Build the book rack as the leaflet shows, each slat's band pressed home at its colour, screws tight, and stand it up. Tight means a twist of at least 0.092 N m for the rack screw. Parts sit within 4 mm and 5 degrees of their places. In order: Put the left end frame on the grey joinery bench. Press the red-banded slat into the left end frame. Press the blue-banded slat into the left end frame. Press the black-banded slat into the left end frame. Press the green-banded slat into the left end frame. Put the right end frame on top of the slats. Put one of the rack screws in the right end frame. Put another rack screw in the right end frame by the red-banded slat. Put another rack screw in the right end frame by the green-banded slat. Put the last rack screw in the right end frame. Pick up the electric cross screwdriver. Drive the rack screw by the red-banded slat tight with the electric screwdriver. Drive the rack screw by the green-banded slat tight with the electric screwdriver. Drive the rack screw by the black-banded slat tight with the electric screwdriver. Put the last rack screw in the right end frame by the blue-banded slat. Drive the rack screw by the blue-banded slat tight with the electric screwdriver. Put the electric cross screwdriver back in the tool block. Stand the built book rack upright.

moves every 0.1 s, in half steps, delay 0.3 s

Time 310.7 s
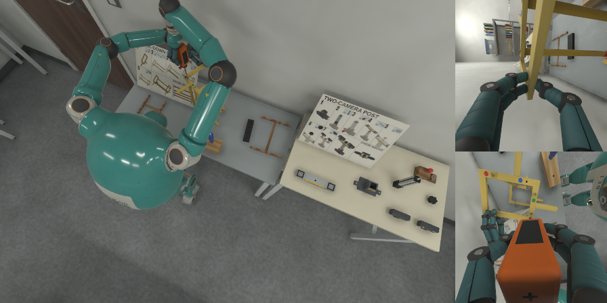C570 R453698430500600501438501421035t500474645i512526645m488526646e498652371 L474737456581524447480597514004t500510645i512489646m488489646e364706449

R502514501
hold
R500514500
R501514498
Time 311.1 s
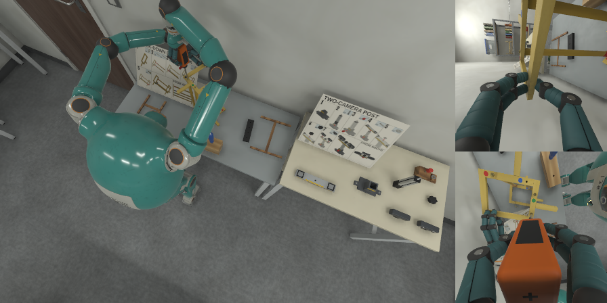C570 R453698430500600501438501421035t500474645i512526645m488526646e498652371 L474737456581524447480597514004t500510645i512489646m488489646e364706449

R503514499
R502514501
R502514501
hold
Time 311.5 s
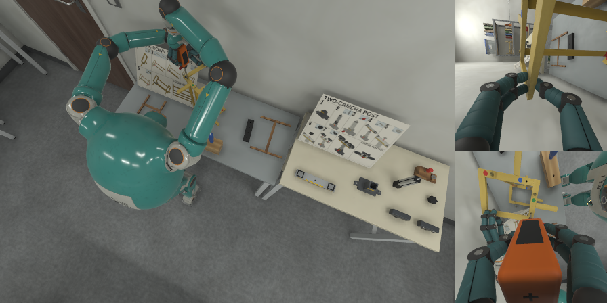C570 R453698430500600501438501421035t500474645i512526645m488526646e498652371 L474737456581524447480597514004t500510645i512489646m488489646e364706449

R501514498
R501514498
R502514501
R502514501
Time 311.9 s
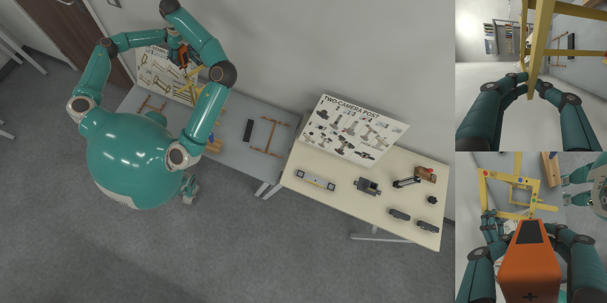C570 R453699430500600501438501421035t500474645i512526645m488526646e498652371 L474737456581524447480597514004t500510645i512489646m488489646e364706449

hold
R500516500
hold
hold
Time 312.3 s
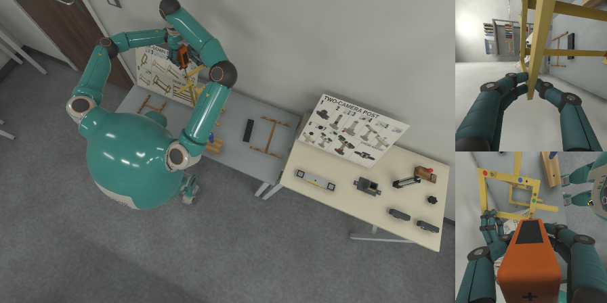C570 R453699430500600501438501421035t500474645i512526645m488526646e499652371 L474737456581524447480597514004t500510645i512489646m488489646e364706449

hold
hold
R504516501
hold
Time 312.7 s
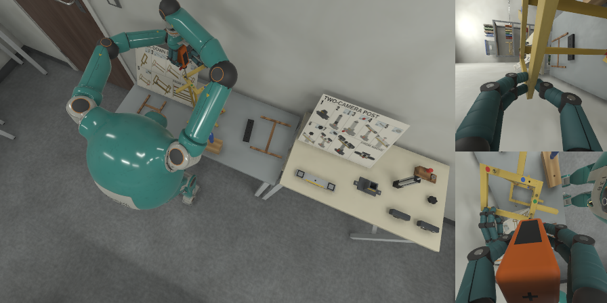C570 R453699430500600502440501420035t500474645i512525645m488527646e499652371 L474737455581524446480597514004t500510645i512489646m488489647e365706449

hold
Lm500527485
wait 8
R503514502497506501500
R503512502497502501500
R504512501498496499500
R503512499498490499500
R502510501498488499500
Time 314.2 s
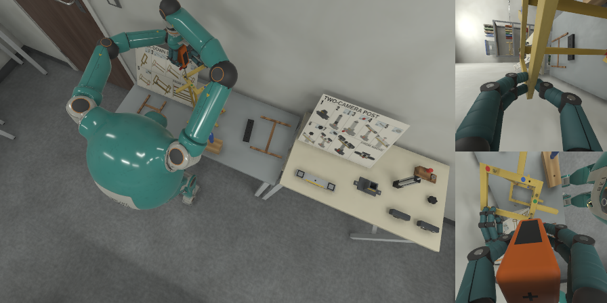C570 R453699430499600502441501419035t500474645i512525645m488527646e499652371 L474737455581524446480597514004t500510645i512489646m488489647e365706449

R502510501498488499500
R502510501498490499500
R503510499497492501500
R502510501497496501500
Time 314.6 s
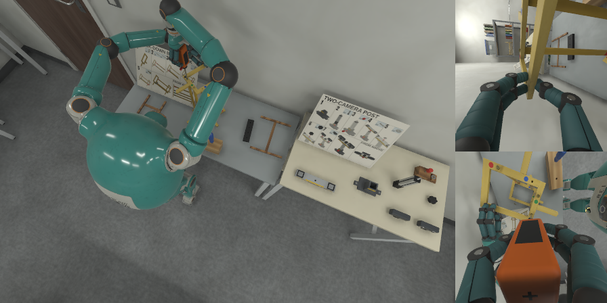C570 R453699430499600502450501413035t500474645i512525645m488526646e499653372 L474737456581524446480597514004t500510645i512489646m488489647e365706449

hold
R502506501
R503504499
R500500500
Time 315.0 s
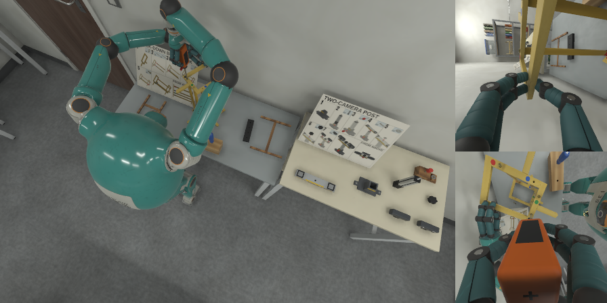C570 R453699430499600501455501411035t500474645i512526645m488526646e499654372 L474737456581524447480597514004t500510645i512489646m488489646e364706449

R500494500
R500488500
R500480500
R498476499
R498474499
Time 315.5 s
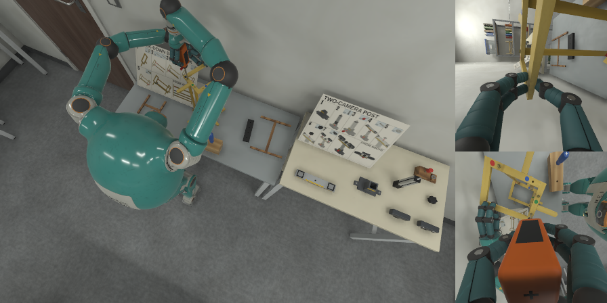C570 R453698430499600501454500411035t500474645i512526645m488526646e499654372 L474737456581524447480597514004t500510645i512489646m488489646e364706449

R500482500
R500490500
Lt500470481i500526488m500527485
hold
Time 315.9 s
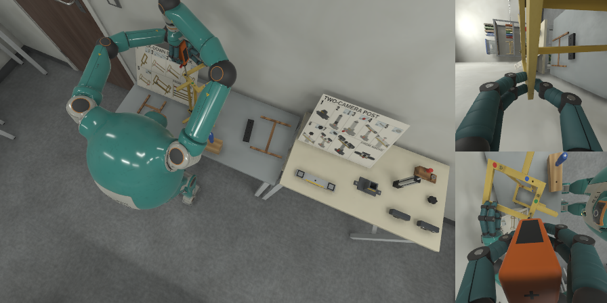C570 R453694430499600501455500411035t500474645i512526645m488526646e498652372 L474736456581524447480597513004t500509645i512487646m488489646e364706449

hold
R498496499
R498498499
R500502500
R500506500
R500508500
R501510498
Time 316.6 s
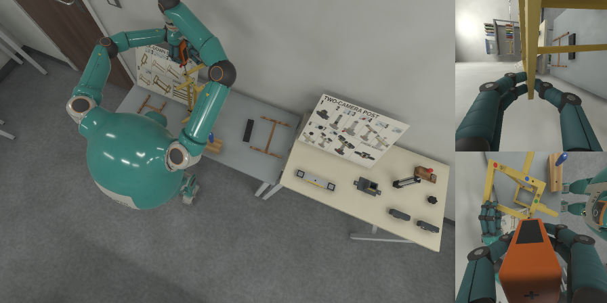C570 R453694430499600501455500411035t500474645i512526645m488526646e498652372 L474736456581524447480597513004t500509645i512487646m488489646e364706449

R501508498
R500508500500498500500
R500506500500496500500
R500504500497496501500
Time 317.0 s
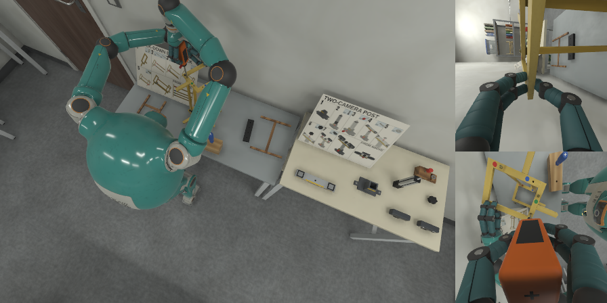C570 R453696430499600501455500411035t500474645i512526645m488526646e498653372 L473736456581524447480597513004t500510645i512488646m488489646e364706449

R500502500497496501500
R500502500500496500500
R501500498500496500500
R501498498499496502500
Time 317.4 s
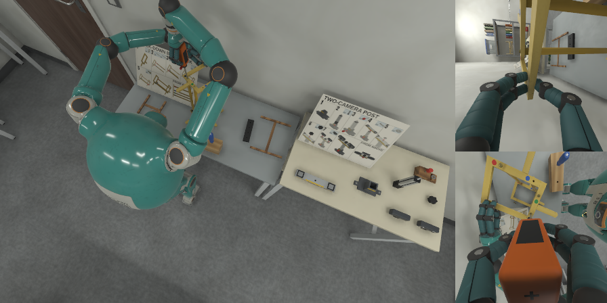C570 R453697430499600501457500410035t500474645i512526645m488526646e499653372 L474737456581524447480597513004t500510645i512488646m488489646e364706449

hold
hold
hold
hold
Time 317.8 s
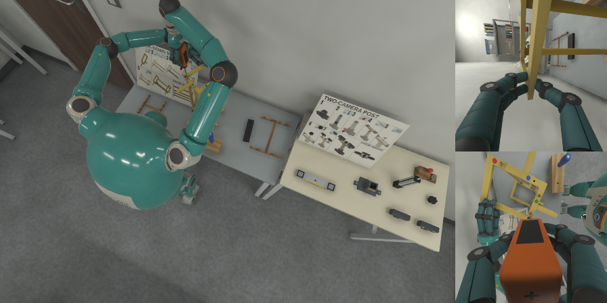C570 R453698430499600501460500409035t500474645i512526645m488526646e499654372 L474737456581524447480597514004t500510645i512489646m488489646e364706449

R500498500
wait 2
R500494500
R500490500
R500486500
R500484500
R500476500
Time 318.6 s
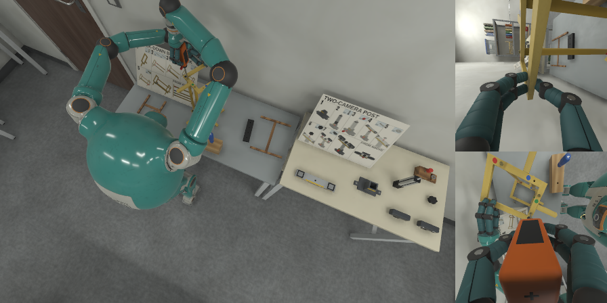C570 R453697430499600500460500408035t500474645i512526645m488526646e499654372 L474737456581524447480597514004t500510645i512489646m488489646e364706449

R500472500
R500480500
hold
hold
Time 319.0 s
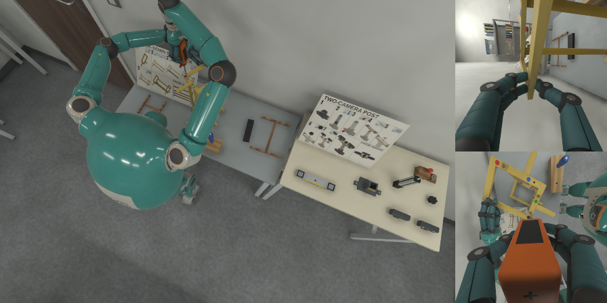C570 R453693430499600500460500408035t500474645i512526645m488526646e498653372 L474737456581524447480597514004t500510645i512489646m488489646e364706449

hold
Lt500483492i500513495m500515494
R500498500501500498500 Lt500501500i500501500m500501500
Lt500501500i500499500m500499500
Lt500502499i500497500m500497499
Lt500502499i500496500m500497499
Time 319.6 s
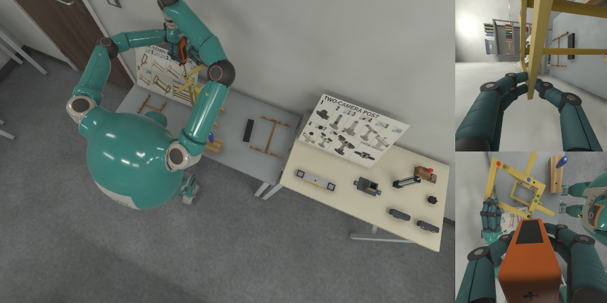C570 R453691430499600500460500408035t500474645i512526645m488526646e497652372 L474737456581524447480597514005t500510645i512489646m488489647e364706449

Lt500508500i500492500m500492500
Lt500516500i500485500m500486500
Lt500513500i500488500
hold
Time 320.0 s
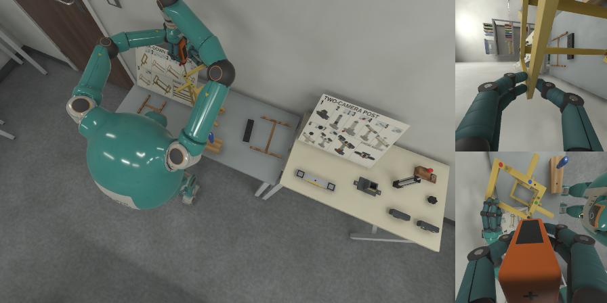C570 R453692430499600501460500408035t500474645i512526645m488526646e497652372 L474737456581525447479597514011t500514645i512486646m488486646e364706449

hold
hold
hold
hold
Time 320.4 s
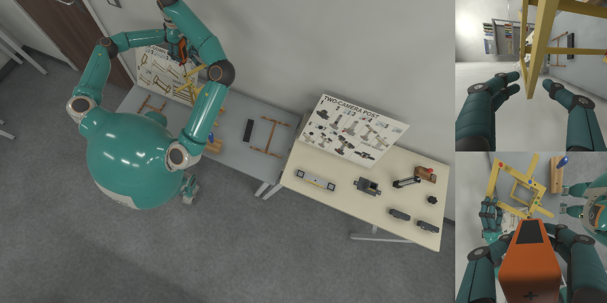C570 R453691430500600501460500408035t500474645i512526645m488526646e497652372 L474737456581525447479597514038t500528645i512473646m488473646e364706449

hold
R506480495502498501500 L480500511
R517462485503496502500 L460500526
R542466468509488501500 L447496534
R567482452517482500500e573498429 L442498531498500499500
R587490444521480498500e587506409 L436508512496490495500
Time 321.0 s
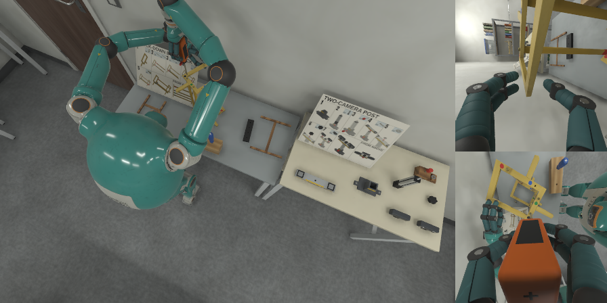C570 R454689429499600502461501408035t500474645i512526645m488526646e497652371 L471737458581525447479597514040t500529645i512472646m488472646e363706449

R591490441521478498500e581514407 L429520487493478493500
R588488442519476496500 L419528476490470490500
R587490441518476495500 L418534471488468489500
R588492442516478494500 L422534468488468489500
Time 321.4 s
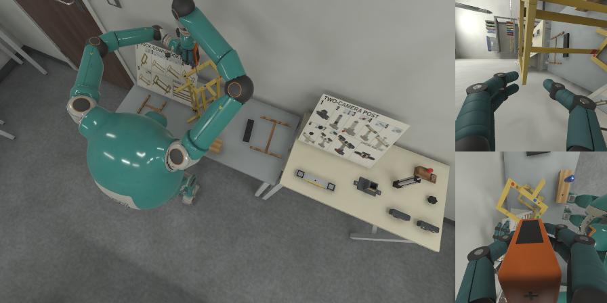C570 R470685419499599515473514405035t500474645i512526645m488526646e511651357 L458738462585522451481598511040t500529645i512472646m488472646e352706449

R588490442516478494500 L428530470490468490500
R588490439515478493500 L429532473488468492500
R586490438514478490500 L430532474487468494500
R587488441513478487500 L440528478486468495500
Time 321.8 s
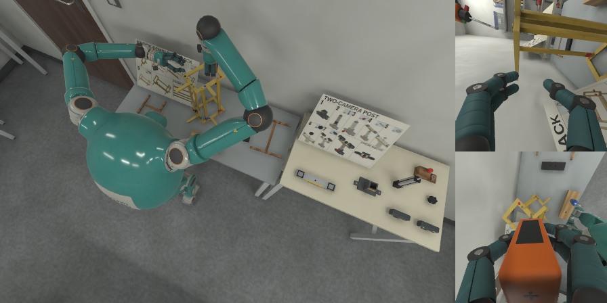C570 R490683407498596529492528405035t500474645i512526645m488526646e526658336 L440745456595512473487599499040t500529645i512472646m488472646e324712444

R587486441515480486500 L455524481487468498500
R588484442516482484500 L474522485483468503500
R588482442517482482500 L489520488480470508500
R589480445514486483500 L498522492478476511500
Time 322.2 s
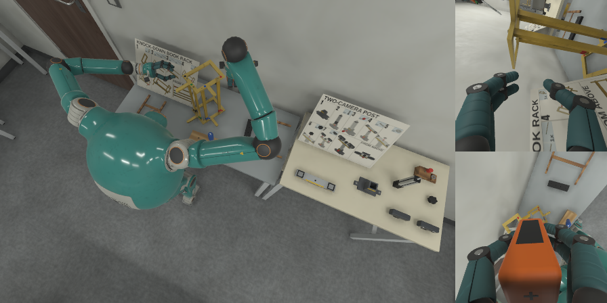C570 R509681394500592540510539409035t500474645i512526645m488526646e534668316 L426751452600507497493599487040t500529645i512472646m488472646e304720432

R587480448511490484500 L505524493475482515500
R579482455509494484500 L508528496473486518500
R573482461506496487500 L507530497470492518500
R558484469506498492500 L508534498470496518500
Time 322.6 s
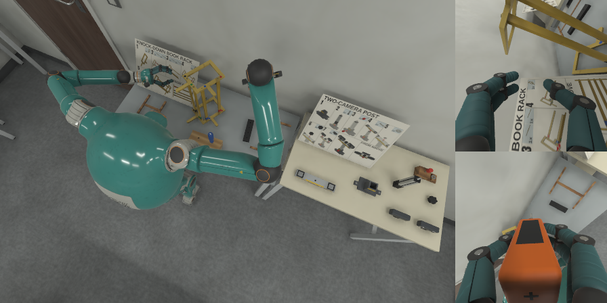C570 R529677381506586551526548416035t500474645i512526645m488526646e534677299 L424756450598515515490595470040t500529645i512472646m488472646e297731422

R539490478505500493500e500512490 L509536497470498518500e521472529
R520494489i500472489 L509536494468502519500e527458535
L508534491469506517500e532440542
L508526488475506515500e533436540
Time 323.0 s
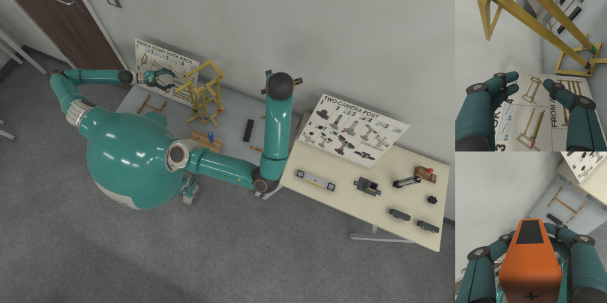C570 R544674373511583555532550419035t500474645i512526645m488526646e533681292 L426764449593532516480584449040t500529645i512472646m488472646e299731424

L507524490479506512500e533446533
R500498500 L507520490480506511500e531462526
L511520488477508513500e525496517
L515526479471512514500e522532510
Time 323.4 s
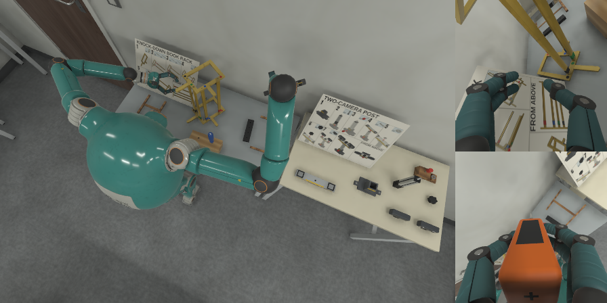C570 R546674373512582556533550419035t500474645i512526645m488526646e533682292 L428771446589545504469568433040t500529645i512472646m488472646e305720433

L519520476469514513500
L519518479469516510500
L517510485469518510500
L516502494472520510500
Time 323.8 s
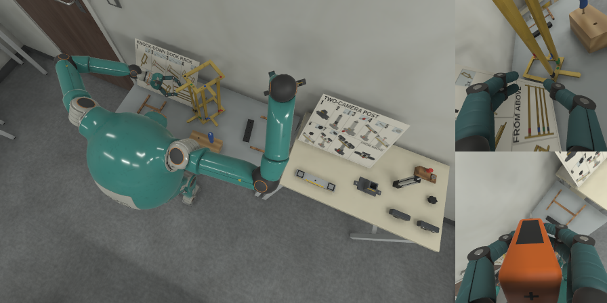C570 R546673373513582556533550420035t500474645i512526645m488526646e533682292 L430776443584552489458551425040t500529645i512472646m488472646e311719437

L514492505474522509500
L511486512474522509500
L510478521473524508500
L506474526473524508500
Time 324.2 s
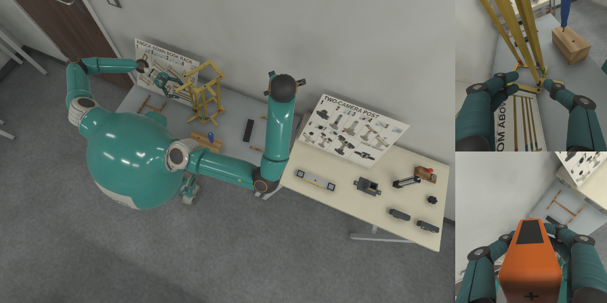C570 R546674373513582556533550420035t500474645i512526645m488526646e533682292 L434778440577553465444529422040t500529645i512472646m488472646e319728439

L506472526475524507500
L509476523477524509500
L515488506484518506500
L523500487491510503500e542500507
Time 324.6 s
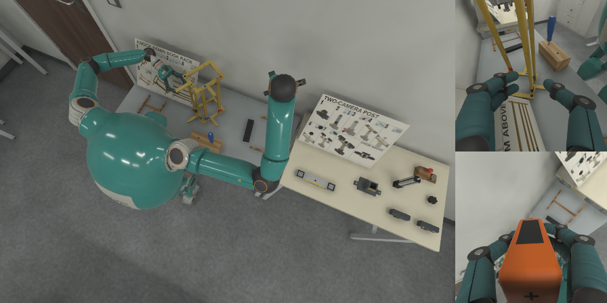C570 R546674373513582556533550419035t500474645i512526645m488526646e533682292 L436773444566548441430510430040t500529645i512472646m488472646e331731443

L524510475
L524514473499500502500
L515512481
L506504492
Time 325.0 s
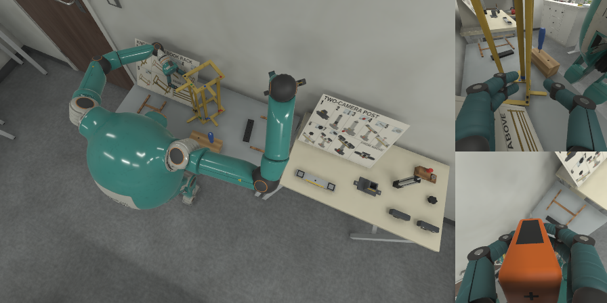C570 R546674373513582556533550419035t500474645i512526645m488526646e533682292 L440770444557542429422500438040t500529645i512472646m488472646e344731446

hold
hold
hold
L515512493501504498500t500498500i500502500m500502500
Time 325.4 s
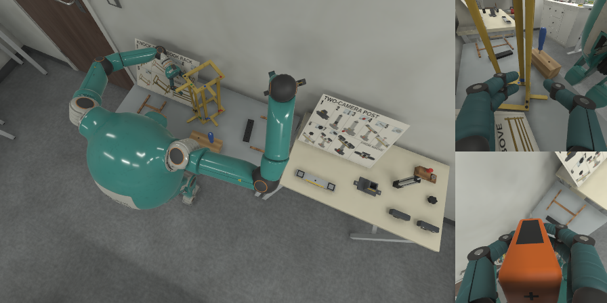C570 R546674373513582556533550420035t500474645i512526645m488526646e533682292 L442772440556542429422500438040t500529645i512472646m488472646e346733445

L529524483501506498500t500497500
L531524475t500486496i500511498m500511498
L527520475500502500500t500498500i500501500m500501500
L520516475t500488497i500510498m500510498
L516514477t500504502i500498501m500498501
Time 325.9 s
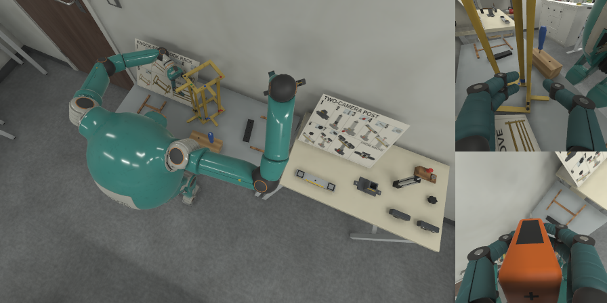C570 R546674373513582556533550420035t500474645i512526645m488526646e533682292 L445775439555542428420501440037t500527645i512473646m488473646e350735445

L510510485
L503504495t500507502
hold
hold
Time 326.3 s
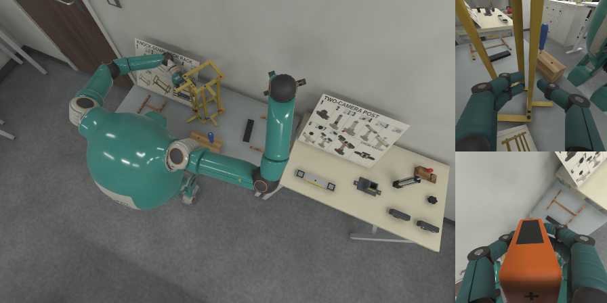C570 R546674373513582556533550420035t500474645i512526645m488526646e533682292 L450779433554542427420500440020t500518643i512480645m488480645e353738444

Lt500496500i500504500m500504500
hold
Lt500495500i500505500m500505500
Lt500495500i500505500m500505500
Lt500495500i500505500m500505500
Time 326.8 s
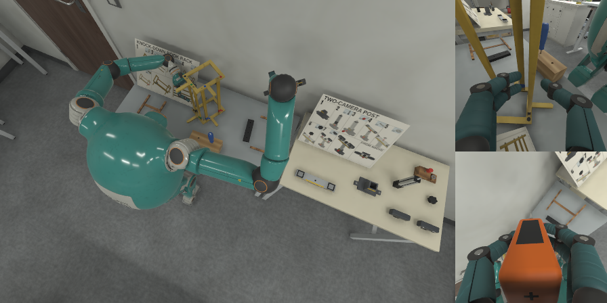C570 R546674373513582556533550420035t500474645i512526645m488526646e533682292 L451779433554542427420500440029t500524645i512477646m488477646e353738444

Lt500495500i500505500m500505500
Lt500495500i500505500m500505500
Lt500495500i500505500m500505500
Lt500495500i500505500m500505500
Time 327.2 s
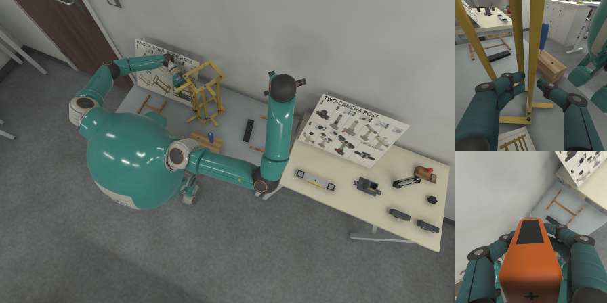C570 R546674373513582556533550420035t500474645i512526645m488526646e533682292 L451779433554542427420501440017t500517645i512483646m488483646e353738444

Lt500501500i500505500m500505500
Lt500495497i500504498m500504498
Lt500481491i500513494m500513494
Lt500470483i500521489m500521489
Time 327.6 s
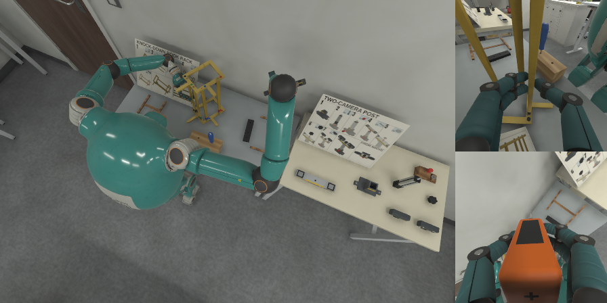C570 R546674373513582556533550420035t500474645i512526645m488526646e533682292 L451779433554542427420501440006t500512646i512488647m488489647e353738444

Lt500468480i500524487m500524487
hold
Li500525487
Lm500525487
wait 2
L508490496500496500500
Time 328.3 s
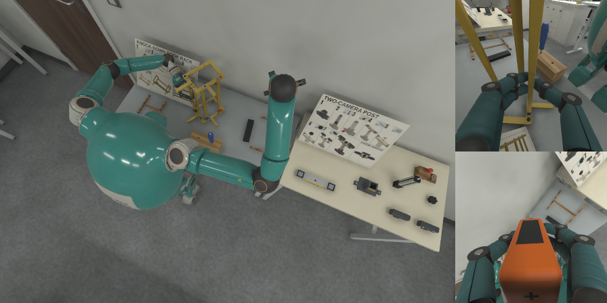C570 R546674373513582556533550420035t500474645i512526645m488526646e533682292 L451779433554542428420501440002t500510645i512490646m488490646e353738444

L516484491499492502500
L529488486499490502500e503492502
L541496482498486499500e510496500
L548498480498484499500
L548498480500484500500
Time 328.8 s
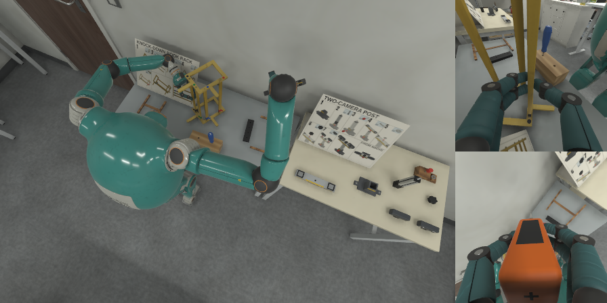C570 R546674373513582556533550420035t500474645i512526645m488526646e533682292 L453777432557543430422500437002t500510644i512490646m488490646e353737444

L547500481500484500500
L545498480500482500500
L545498480500482500500
L547498481500484500500
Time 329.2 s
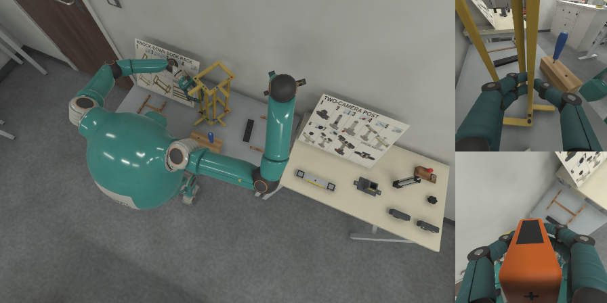C570 R546674373513582556533550420035t500474645i512526645m488526646e533682291 L464777427565542437430500428002t500510644i512490646m488490646e356737444

L544500482500484500500
L540500481499486497500e520494502
L525506488499490497500e514498500
L511512495500496500500
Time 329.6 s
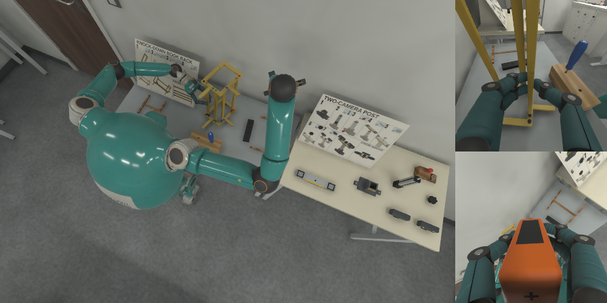C570 R546674373513582556533550420035t500474645i512526645m488526646e533682291 L475777423572543446440499420002t500510644i512490646m488490646e360738444

L503510499
L500504500
hold
hold
